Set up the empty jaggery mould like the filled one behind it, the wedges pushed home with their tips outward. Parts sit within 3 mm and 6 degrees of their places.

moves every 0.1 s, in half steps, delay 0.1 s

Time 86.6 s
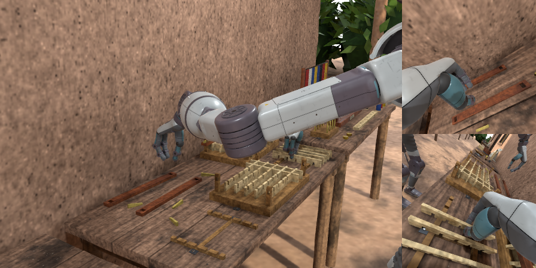C517 R614681741500600500437500422000t522544654i525571655m509554592e723591722 L475647646499600500583501445022t521463653i530421655m506421654e530584520

Rt500502499i500498499
Rt500507497i501493497m500500499
R500502500t501513496i502487495m500500496
Rt502516495i503484494
Ri503484494m500500496
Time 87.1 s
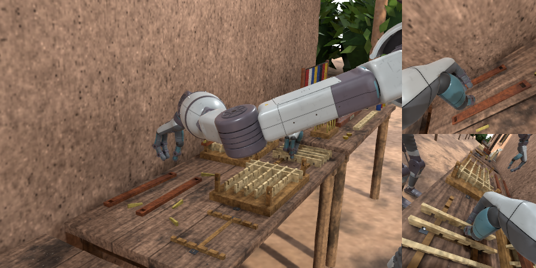C517 R614681741500600500437500422000t521546653i524569655m509554590e723591722 L475647646499600500583501445022t521463653i530421655m506421654e530584520

Rm500500496
Rm500500496
R499492497i502483494m500500496
R497480497
R493466489i503484494m500500496e508480507
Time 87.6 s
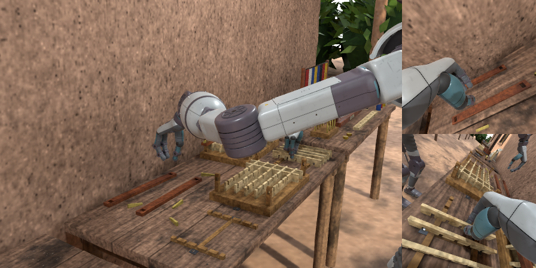C517 R614680741500600500437500422000t522546653i524569655m509554584e723591722 L475647646499600500583501445022t521463653i530421655m506421654e530584520

R488460481e505478508
R480452467
R471440457t502516495m500501498
R465426445
R457414436
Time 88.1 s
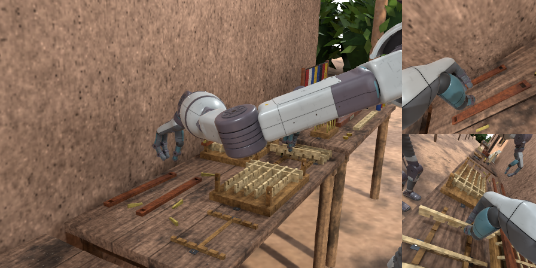C517 R609668734500600500437500422000t521546653i525568655m509555580e724586724 L475647646499600500583501445022t521463653i530421655m506421654e530584520

R449416422497502501500
R441430411e474494508
R434450400496504501500e462504505
R429470396496504501500
R428492393496504501500
